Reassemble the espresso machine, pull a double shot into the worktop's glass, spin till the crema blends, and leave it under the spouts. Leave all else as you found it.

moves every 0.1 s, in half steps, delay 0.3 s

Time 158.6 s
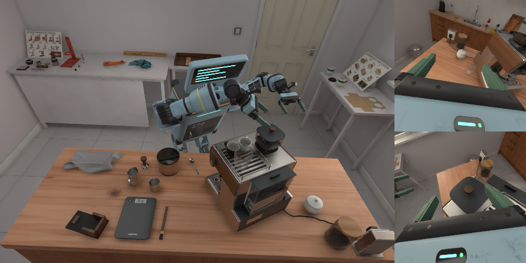C543 R585654440581557483481498402110e473658451 L651694502520528406402500479110e635704626

L513592460493512499500e526518467
L511590461495512498500
L510590459495510498500
L510592459496510500500
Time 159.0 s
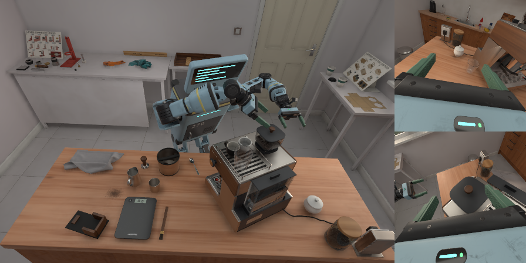C543 R585654440581557483481498402110e472658451 L654714493511523403401500489110e638704623

L510588459494510501500
L510584461494510501500
L508574467496510500500
L505550479497506499500
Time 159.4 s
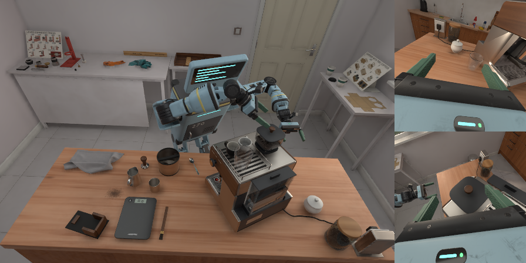C543 R585654440581557483481498402110e472658451 L656734484503518402400500497110e644709613

L503530487
L502514495500502500500
hold
hold
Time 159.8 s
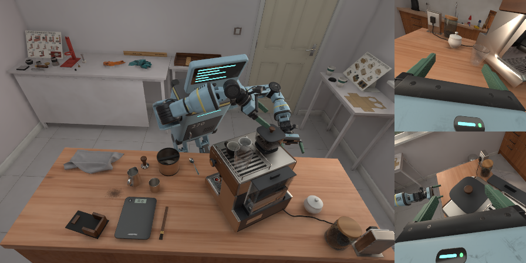C543 R585654439581557483481498402110e472658451 L657750477496514401400500504110e649713603

hold
hold
hold
L503498501
hold
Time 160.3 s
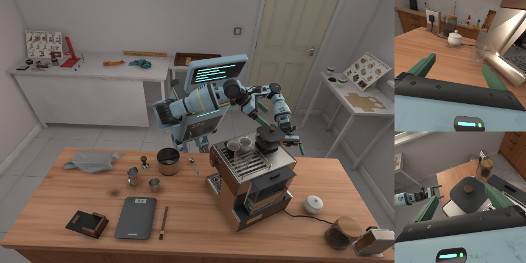C543 R585654440581557483481498402110e472658451 L657752476495514401400500505110e650714602

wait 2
B499502498
B497505493
B493510486
B490516478
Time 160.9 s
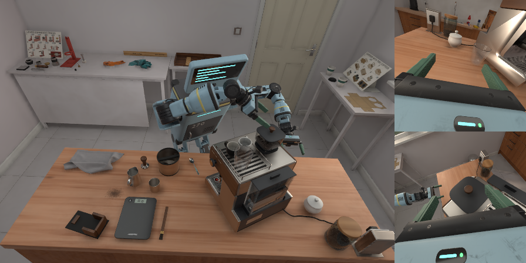C543 R585654440581557483481498402110e472658451 L658751476495514401400500505110e649714602

B487522472
L501500502 B484526466
B482529461
B481532457
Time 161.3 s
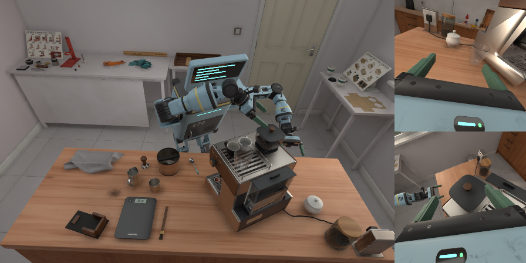C543 R582654440580557480477498403110e471658457 L657751474491514401400500509110e654714600

B480535454
B479537452
B478537451
B478537450
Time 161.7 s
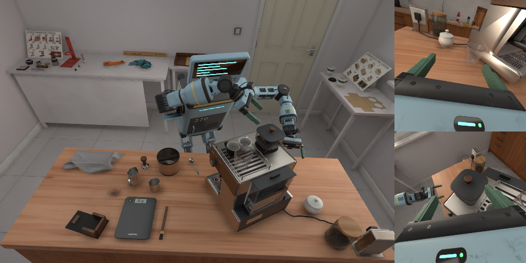C543 R576654446577556471466498406110e468658474 L654751470480514403402500521110e666714596

B479536452
B480535454
B481532458
B483529461
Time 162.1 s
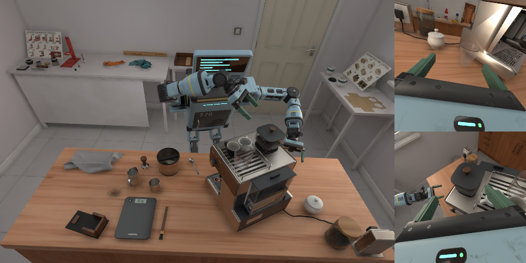C543 R570654453572557460452498412110e466658497 L651751465465514407406500535110e681714587

B486524467
B488520473
B490515479
B493510486
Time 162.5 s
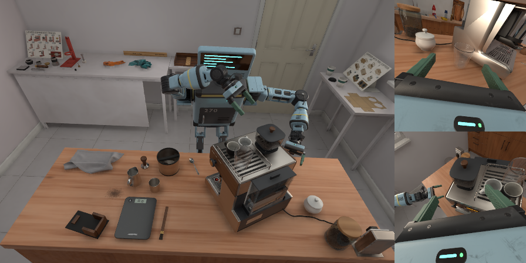C543 R566654459566557451441498419110e468658517 L647751461454514413412500547110e693714578

B497505493
hold
hold
hold
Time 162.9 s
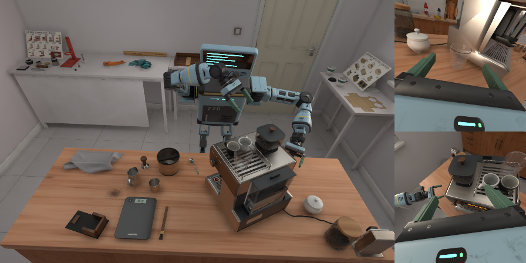C543 R563654463563557446436498423110e470658527 L645751459448514416415500553110e698714573

hold
hold
hold
hold
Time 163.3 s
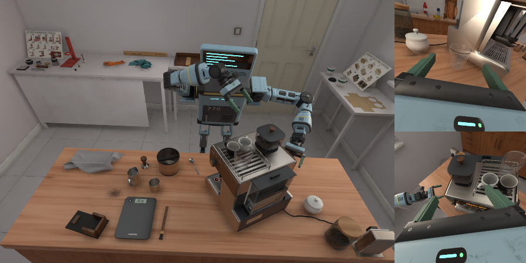C543 R562654462562557446436498424110e470658527 L644751459448514416415500553110e698714573

L496506493
L489514483
L479524468
L473532456
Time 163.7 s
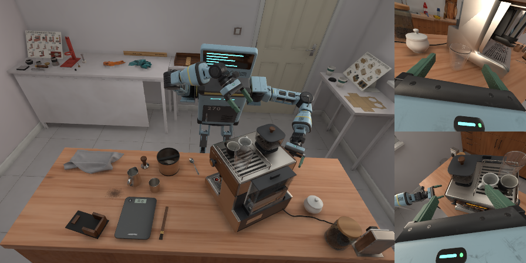C543 R563654463562557446436498423110e470658527 L644751459448514416415500553110e698714573

L470532450
L471526452
L474518457
L478512462
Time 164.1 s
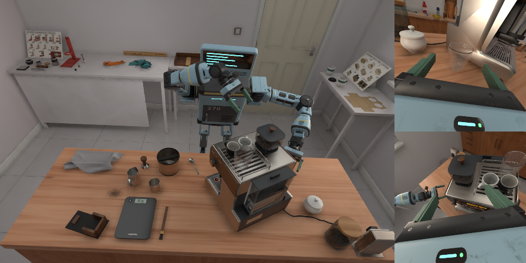C543 R563654463562557446436498424110e470658527 L640756452447514416415500553110e696718565

L478508462
L479508464
L483506471
L486504478
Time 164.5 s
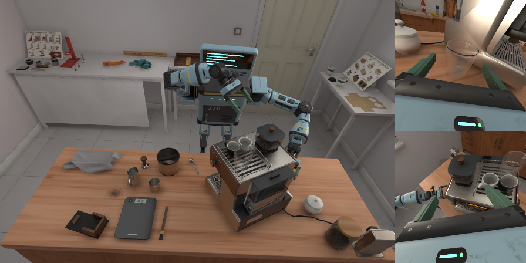C543 R563654463562557446436498424110e470658527 L634761443447514416415500553110e692723555

L494502488
hold
hold
L501500502500500500460
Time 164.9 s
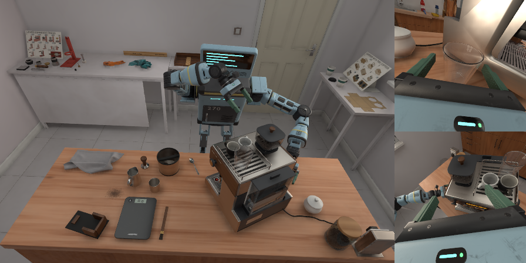C543 R563654463562557446436498424110e470658527 L630762436447514416415500553110e689726549

L501500502500500500460
L500500500500500500460
L500500500500500500460
L500500500500500500460
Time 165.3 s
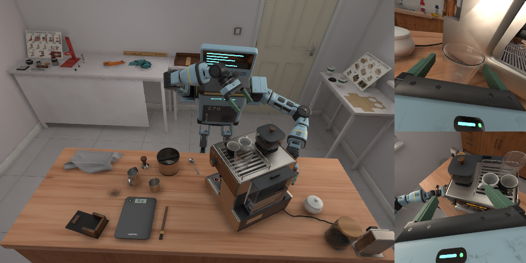C543 R563654463562557446436498423110e470658527 L630762436447514416415500553108e689726548

L500500500500500500490
L500500500500500500490
L500500500500500500490
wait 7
L500502500
hold
hold
L500488500
L498476501498500501500
L496468505498498501500
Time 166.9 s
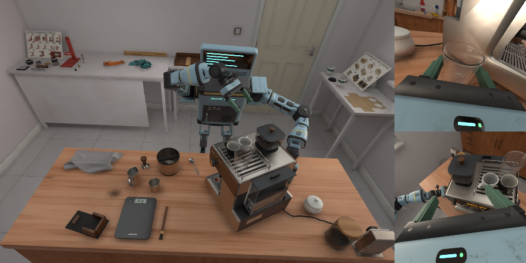C543 R563654463562557446436498423110e470658527 L630762436447514416415500553073e689726548

L494474510
L493474513500498500500
L491474513e505504515
L492474515e507484510
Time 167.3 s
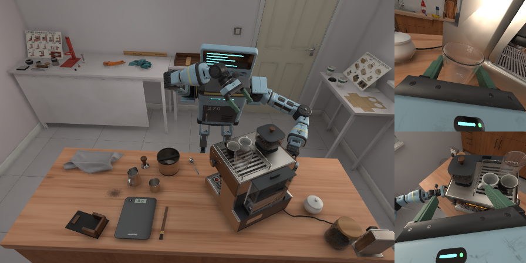C543 R563654463562557446436498423110e470658527 L629758437448514416415500552073e690726550

L488474520498498501500
L481482530498494501500
L482486536500492500500
L482486539500494500500
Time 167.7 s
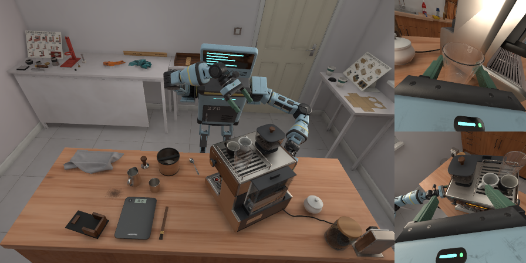C543 R563654463562557446436498423110e470658527 L628752440449514415414500552073e691726553

L477484543500492500500
L464478557500488500500
L450470573500484500500
L440470576500480500500
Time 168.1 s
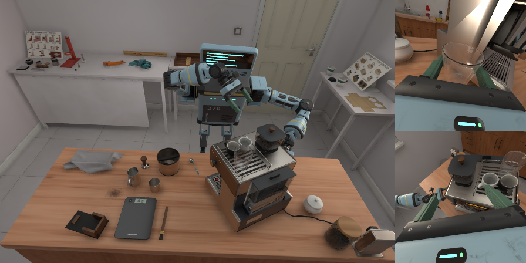C543 R563654463562557446436498423110e470658527 L624749448453513413412500547073e693718555

L434472569500476500500
L424478554500474500500
L414482539500472500500e437526386
L408490518500470500500e407540361
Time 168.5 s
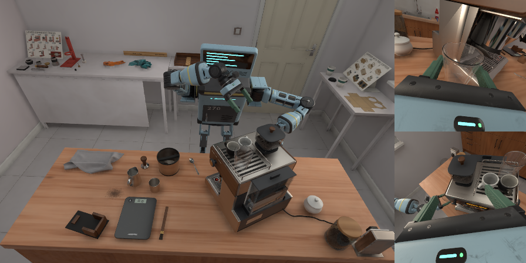C543 R563654463562557446436498423110e470658527 L613742463466513407406500534073e694714557

L405498503501470502500e380542357
L402502492499472503500
L400506484498474501500
L398508480498478501500
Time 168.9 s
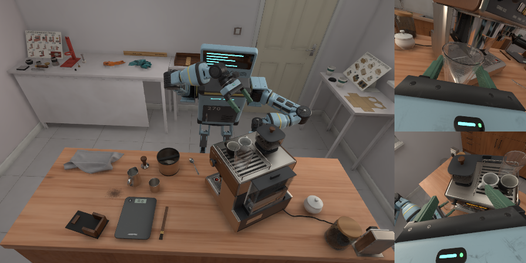C543 R563654463562557446436498424110e470658527 L595740471486514402401501514073e682719535

L396510481499480503500
L399512482501480502500
L401512483500482500500e366516472
L407512485498486501500e379510483
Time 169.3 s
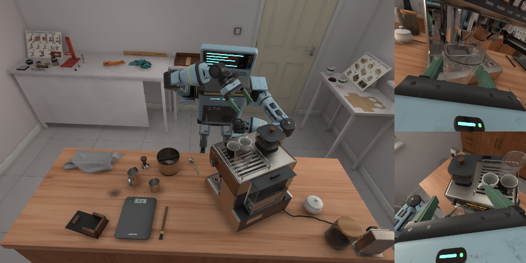C543 R563654463562557446436498424110e470658527 L573741467505514401400500495073e651727512

L418510488498488501500
L440508492500492500500
L464504496500496500500
L486502498
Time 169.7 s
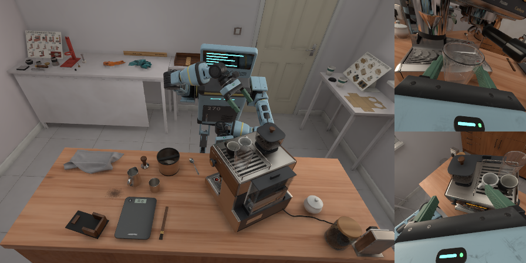C543 R563654462562557446436498424110e470658527 L552744464518514403402500482073e622731505

L497500499
hold
hold
hold
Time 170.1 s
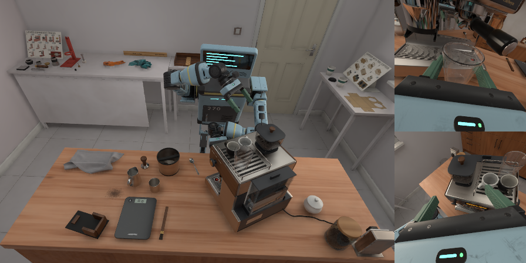C543 R563654463562557446436498423110e470658527 L545745463521514403402500479073e611733505

L498500496 B499500500
L498500492 B497500500
L499498489 B494500500
L500498487 B492500500
L501498484 B490500500
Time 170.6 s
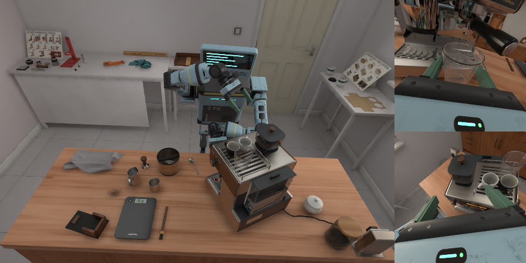C543 R563654463562557446436498423110e470658527 L545745463521514403402500479073e611733505

L500498478 B489500500
L500500473 B487500500
L499500471 B486500500
L500498473 B485500500
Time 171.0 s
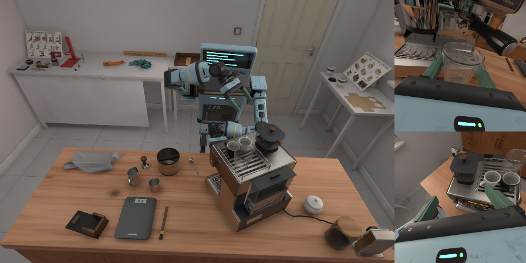C543 R563654467562557446436498423110e470658530 L545745463521514403402500479073e611732508

L501498470 B485500500
L500500469 B484500500
L500500469 B485500500
L499500471 B485500500
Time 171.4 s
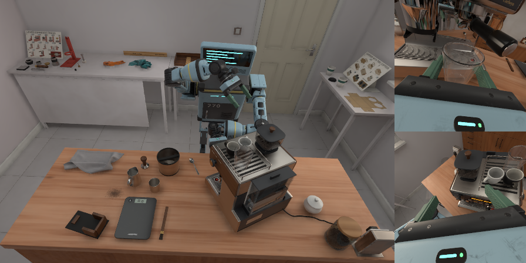C543 R563654473562557446436498423110e471658536 L545745463521514403402500479073e612732514

L498498474 B486500500
L500498478 B488500500
L501500479 B490500500
L499502480 B491500500
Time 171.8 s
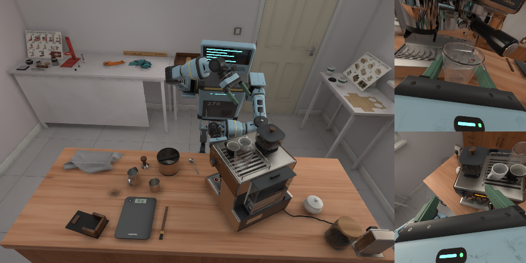C543 R563654479562557446436498423110e471658543 L545745463521514403402500479073e612731521

L499500485 B493500500
L500498491 B495500500
hold
hold
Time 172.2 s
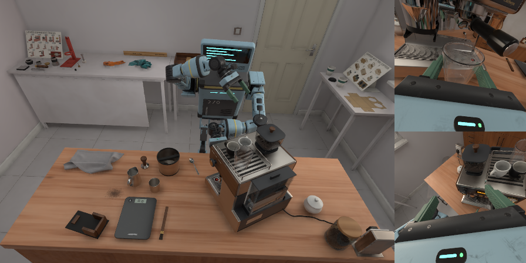C543 R563654484562557446436498424110e471658548 L545745463521514403402500479073e611731526

hold
hold
hold
hold
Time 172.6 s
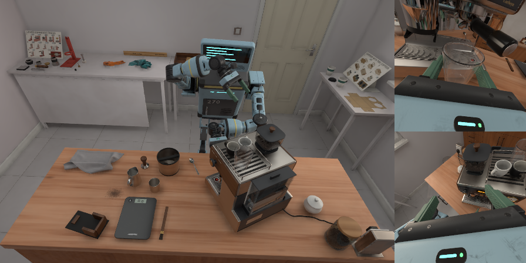C543 R563654485562557446436498423110e471658549 L545745463521514403402500479073e611730527

R497510495500502500495 L504498495500504500500
R492522488500504500481 L509498487500510500500
R487542480500510500500 L518498473500518500500
R484560472500514500481 L521496462500524500500
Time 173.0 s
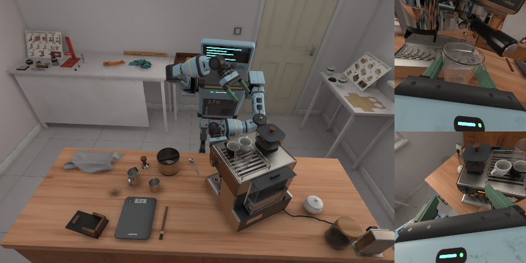C543 R563654485562557446436498424110e471658549 L545745463520514403402500480073e611730527

R477576464500516500500 L519496450500520500500
R473582460499518498478 L511498438500512500500
R469586457501520497500 L505500435
R470586459502520499478 L503498436
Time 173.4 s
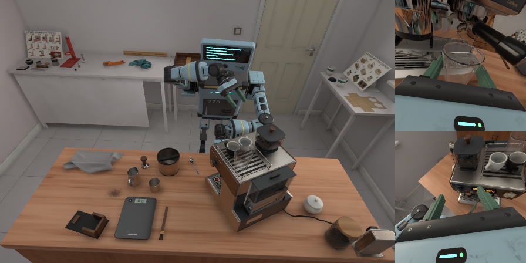C543 R560665480558557441429498429073e468661548 L549744456507514401400500493073e620729526

R473588460500520500500e492516493 L502498438
R475586459499520498478e494516492 L504498442
R472586458500520500500 L501498457
R472586458500518500485 L501496470
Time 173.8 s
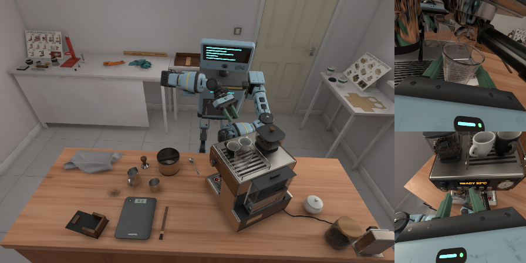C543 R554684470549556434420499440037e463666546 L550744442504514401400500496073e621728526

R475580464500516500500
R478568471500516500495
R486546480499512498500
R491528487500506500500e504506495
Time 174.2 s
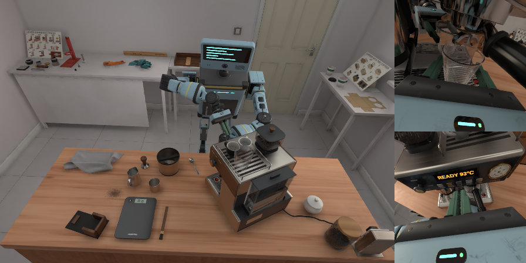C543 R548703461539556427412500452005e463671543 L551744433503514401400500497073e616727526

R495512494 L500500500
R499502498500502500500
R500500500
hold
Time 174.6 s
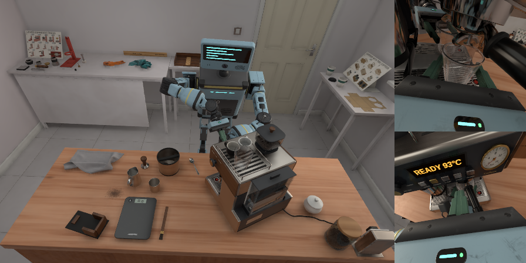C543 R545712457534556425409500459000e463675541 L551744433503514401400500497073e616727526

hold
L500504500
L499510498
L499512498
L500512500503500501500
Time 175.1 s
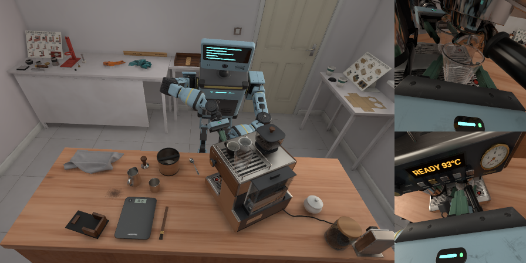C543 R545712457534556424409500460000e463675541 L551744433503514401400500496073e616727526

L500500500503500501500
hold
hold
hold
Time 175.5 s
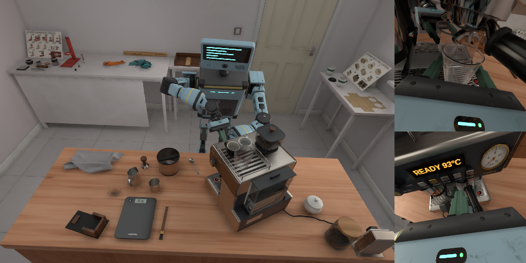C543 R545712457534556424409500460000e463675541 L551745433504513401400500496073e615727526

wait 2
R502498495
R504494487
R507488478500498500500
R510486475
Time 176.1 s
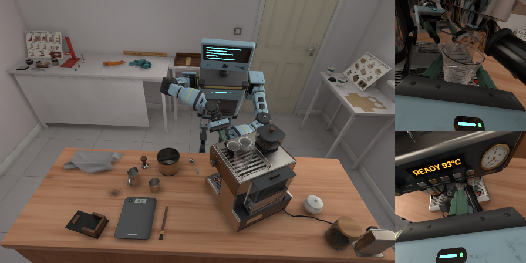C543 R545712457533556424409500460000e463675541 L550745433504514401400500496073e616727526

R509488478
R505492484
R503496492
hold
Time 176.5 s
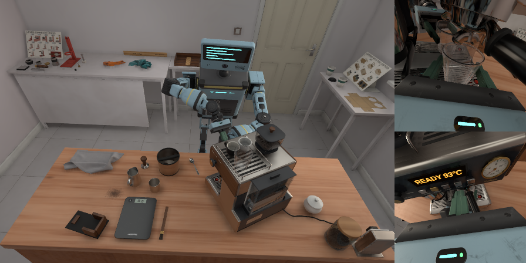C543 R547710452534556425409500459000e466675539 L551745433504514401400500496073e616727526

hold
R500500500
hold
R501500497
R504500494
R505500493
R505500493
